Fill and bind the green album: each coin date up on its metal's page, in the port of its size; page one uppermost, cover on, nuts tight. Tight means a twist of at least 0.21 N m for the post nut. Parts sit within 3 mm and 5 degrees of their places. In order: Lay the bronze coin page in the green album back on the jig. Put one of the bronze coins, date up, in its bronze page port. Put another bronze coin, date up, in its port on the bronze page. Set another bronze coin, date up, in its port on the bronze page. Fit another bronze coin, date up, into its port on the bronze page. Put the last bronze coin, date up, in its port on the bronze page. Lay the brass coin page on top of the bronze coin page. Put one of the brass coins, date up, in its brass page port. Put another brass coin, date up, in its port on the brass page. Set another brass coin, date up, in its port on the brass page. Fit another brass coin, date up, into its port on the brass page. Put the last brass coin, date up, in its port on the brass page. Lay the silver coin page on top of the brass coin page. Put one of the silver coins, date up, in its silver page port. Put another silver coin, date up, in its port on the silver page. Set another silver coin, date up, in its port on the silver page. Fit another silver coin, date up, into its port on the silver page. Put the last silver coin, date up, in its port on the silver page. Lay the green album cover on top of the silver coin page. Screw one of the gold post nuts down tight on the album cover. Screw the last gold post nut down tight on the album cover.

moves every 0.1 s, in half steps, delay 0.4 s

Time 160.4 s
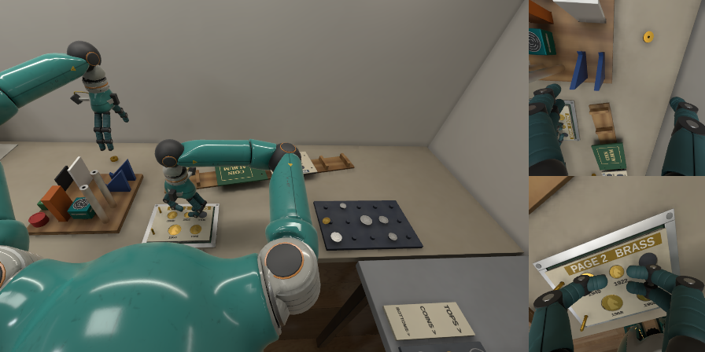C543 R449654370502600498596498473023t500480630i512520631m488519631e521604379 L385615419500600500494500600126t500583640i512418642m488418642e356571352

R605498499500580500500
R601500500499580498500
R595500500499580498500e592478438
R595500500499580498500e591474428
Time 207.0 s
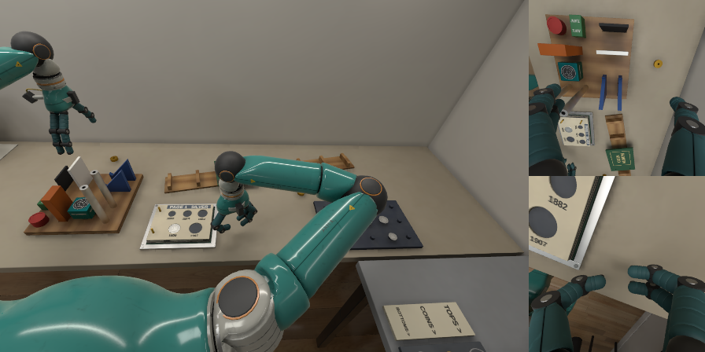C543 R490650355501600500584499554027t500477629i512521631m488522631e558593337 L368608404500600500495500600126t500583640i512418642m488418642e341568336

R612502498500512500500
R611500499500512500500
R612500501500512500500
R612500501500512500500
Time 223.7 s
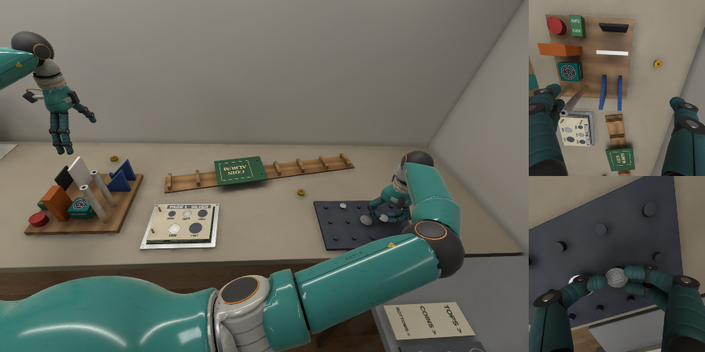C543 R607655370502600499597498475020t500479630i512517631m488517631e575588303 L368608404500600500495500600126t500583640i512418642m488418642e341569336

R392500498
R394500500
R392500501
R392500501
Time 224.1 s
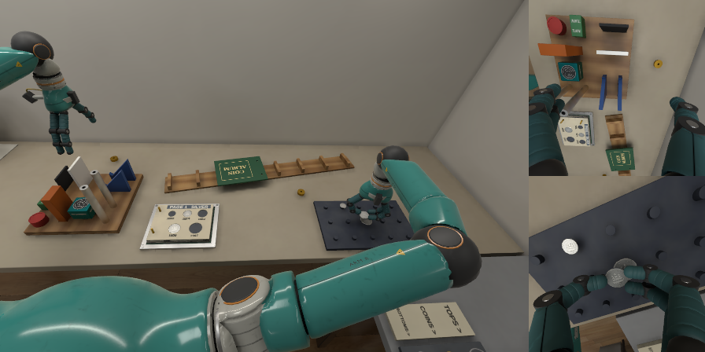C543 R588652371503600499597497475020t500479630i512517631m488517631e575583298 L368608404500600500495500600126t500583640i512418642m488418642e341569336

R394500500
R394500500
R392500501
R392500501
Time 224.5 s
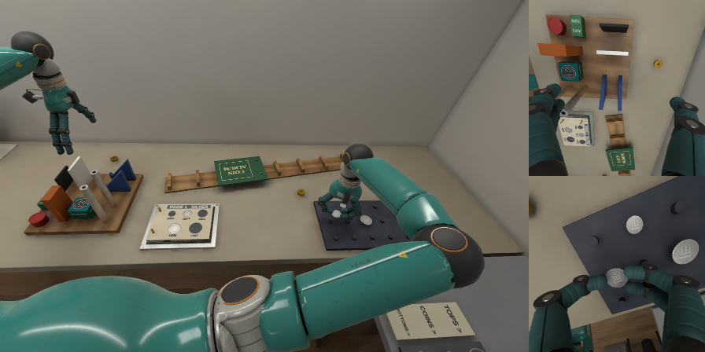C543 R565652371503600499597497475020t500479630i512517631m488517631e575583298 L368608404500600500495500600126t500583640i512418642m488418642e341569336

R394500500e486524557
R394500500e482522561
R392500501
R392502498
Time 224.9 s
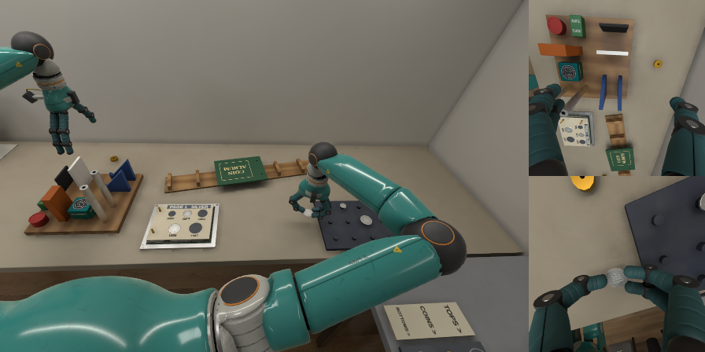C543 R541652371503600499597497475020t500479630i512517631m488517631e574587305 L368608404500600500495500600126t500583640i512418642m488418642e341569336

R392500501
R392500501500500503500
R392500501
R394500500e435518575
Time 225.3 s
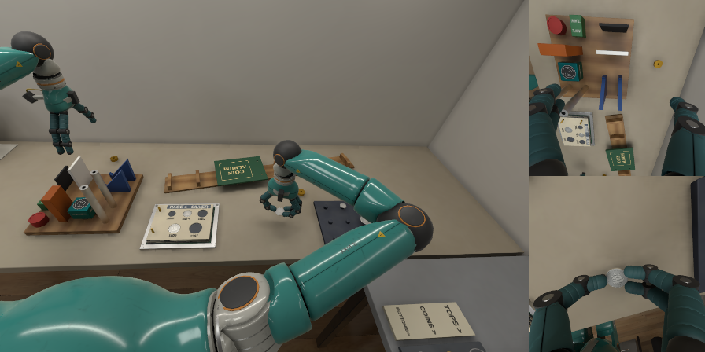C543 R519652371503600499597497475020t500479630i512517631m488517631e570592319 L368608404500600500495500600126t500583640i512418642m488418642e341569336

R394500500e425510573
R394500500
R398504499
R406504499
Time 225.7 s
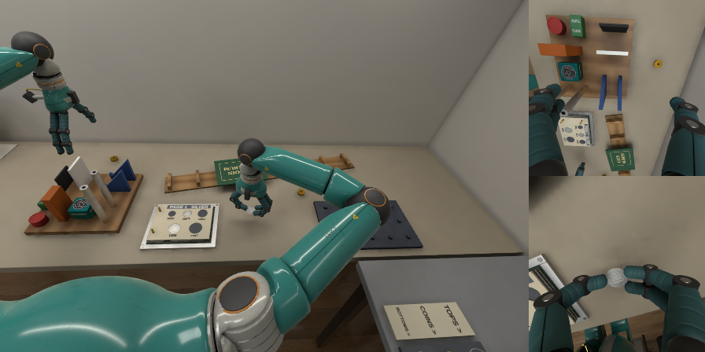C543 R495652371502600499597498475020t500479630i512517631m488517631e560599336 L368608404500600500495500600126t500583640i512418642m488418642e341569336

R422506499
R439506500
R462510502
R482514500
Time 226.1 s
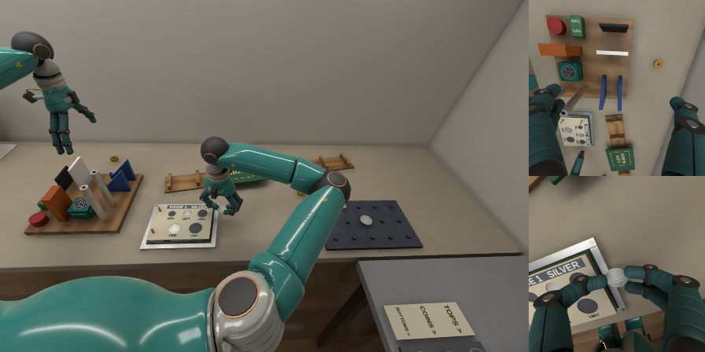C543 R473652371501600499597498475020t500479630i512517631m488517631e543602351 L368608404500600500495500600126t500583640i512418642m488418642e341569336

R494510500
hold
hold
R500500500
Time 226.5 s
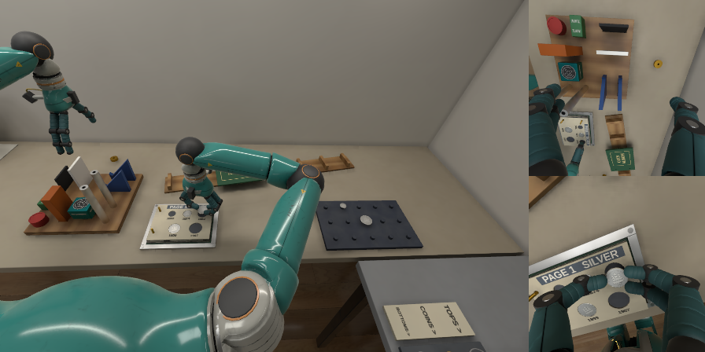C543 R459654371501600499597498475020t500479630i512517631m488517631e531604357 L367608404500600500495500600126t500583640i512418642m488418642e341569336

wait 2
R500504500
R503508500
R503510500t500504497i500498500
R503508500502500499500
R500506500
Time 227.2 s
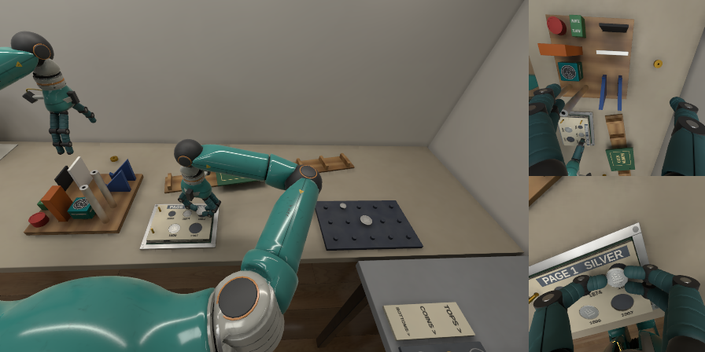C543 R458655371501600499597499475020t500479630i512517631m488517631e530605357 L368608404500600500495500600126t500583640i512418642m488418642e341569336

Rt500503498i500498499m500498499
Rt500501500i500499500m500499500
Rt500499500i500501500m500501500
Rt500498500i500502500m500502500
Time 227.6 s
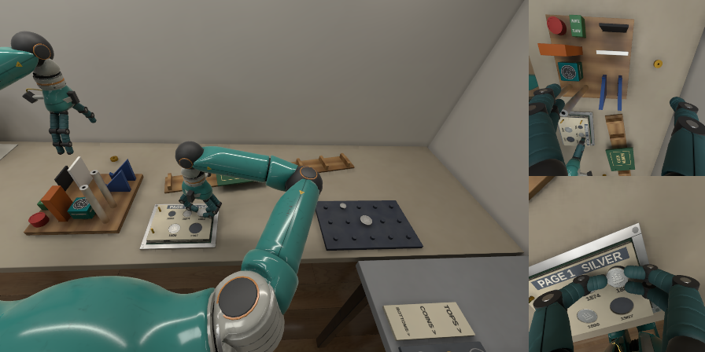C543 R459657371501600499597498475020t500479630i512517631m488517631e531606357 L368608404500600500495500600126t500583640i512418642m488418642e341569336

Rt500496500i500504500m500504500
Ri500504500m500504500
Ri500505500m500504500
Ri500503499m500502499
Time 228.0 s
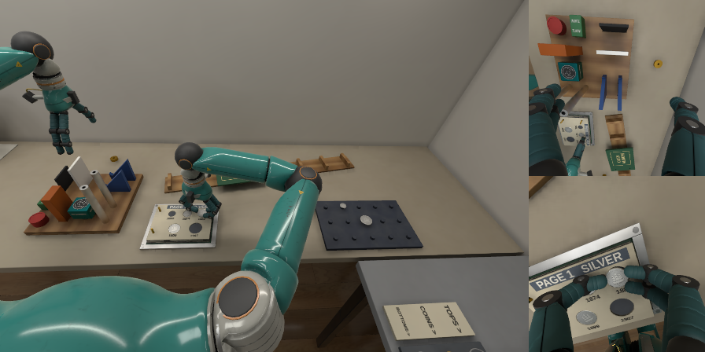C543 R459657371502600499597498475021t500479630i512517631m488518631e531606357 L368608404500600500495500600126t500583640i512418642m488418642e341569336

Rt500501500
Rt500501500
hold
R504500499
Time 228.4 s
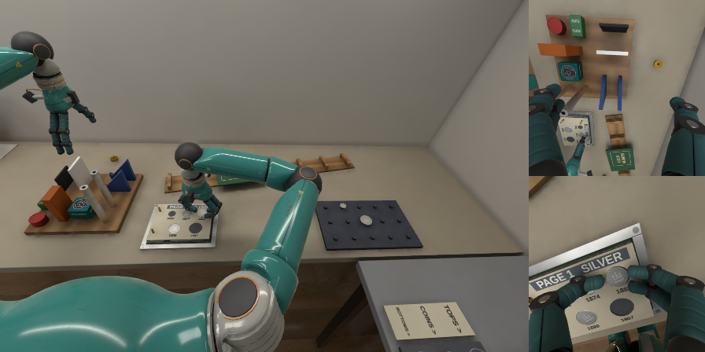C543 R459657371502600499597498475028t500476630i512521631m488522631e531606357 L368608404500600500495500600126t500583640i512418642m488418642e341569336

R507500499
R509500498
hold
R500500500
R491500502
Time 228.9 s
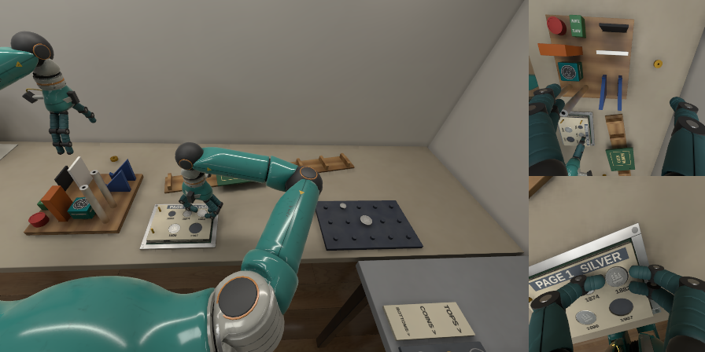C543 R459657371502600499597498475029t500476629i512523631m488523631e531606357 L368608404500600500495500600126t500583640i512418642m488418642e341569336

R489500502
R490500504
R494500502
hold
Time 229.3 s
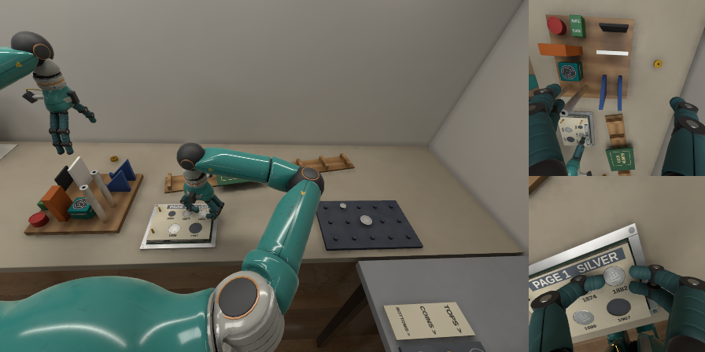C543 R460657371502600499597498475029t500476629i512523631m488523631e532606357 L368608404500600500495500600126t500583640i512418642m488418642e341569336

hold
R502488499t500496500i500504500m500504500
R507476499t500495500i500505500m500505500
R530472501t500495500m500505500
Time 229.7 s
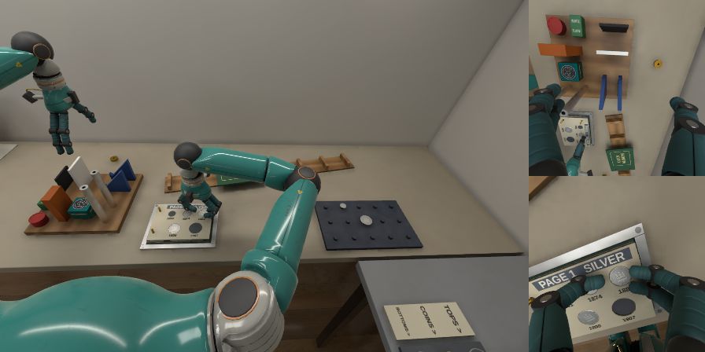C543 R458657371502600499597498475029t500476629i512523631m488523631e530606358 L368608404500600500495500600126t500583640i512418642m488418642e341569336

R558474500
R587480499
R603486500
R611492499
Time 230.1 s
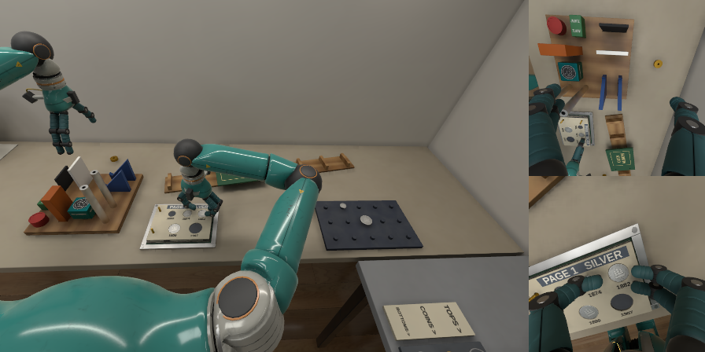C543 R459654371502600499597498475036t500473629i512526631m488526631e530605357 L367608404500600500495500600126t500583640i512418642m488418642e341569336

R612498498e587480427
R612500498e579472420
R613500499499500498500
R612498501
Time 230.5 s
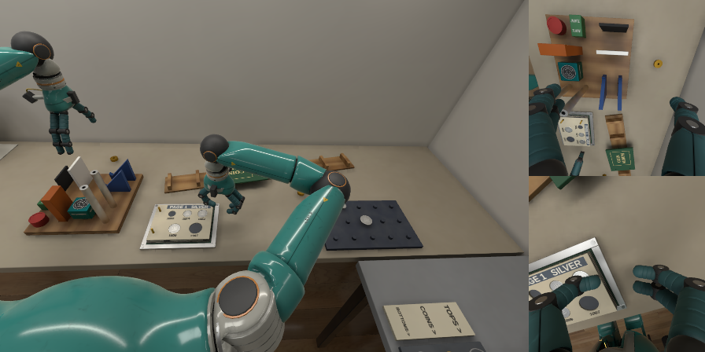C543 R478650371501600499597498475040t500471629i512528631m488528631e545602349 L368608404500600500495500600126t500583640i512418642m488418642e341569336

R613502499
R613500499
R613500499
R612500498
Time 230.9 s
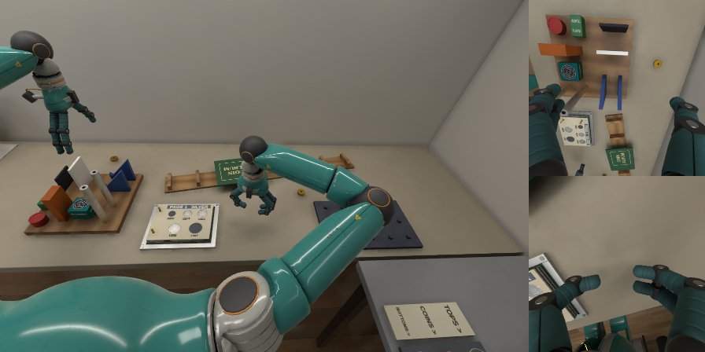C543 R502650371502600499597498475040t500471629i512528631m488528631e562597332 L368607404500600500495500600126t500583640i512418642m488418642e341569336

R613500499
R613500499
R613500499
R612500498500500500500
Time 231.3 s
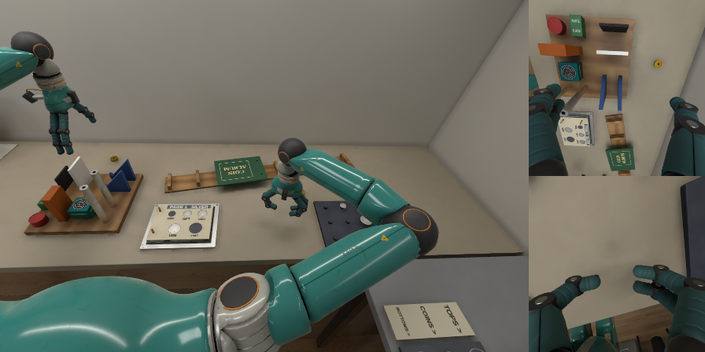C543 R527650370502600499597498475040t500471629i512528631m488528631e572591315 L368608404500600500495500600126t500583640i512418642m488418642e341569336

R612500498
R612502501
R612502501
R608502499
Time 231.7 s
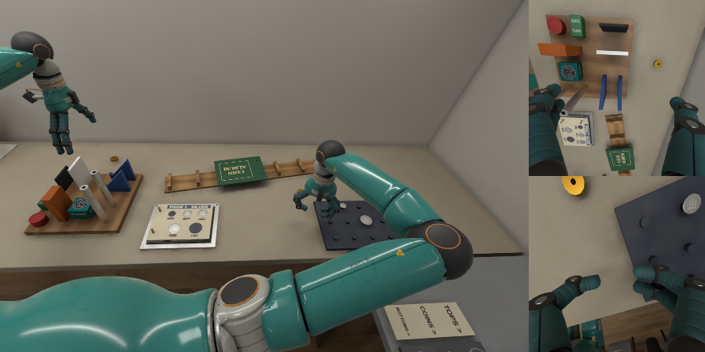C543 R551650370502600499597498475040t500471629i512528631m488528631e574584301 L368608404500600500495500600126t500583640i512418642m488418642e341569336

R602502499
R587506499
R568508499
R543512500
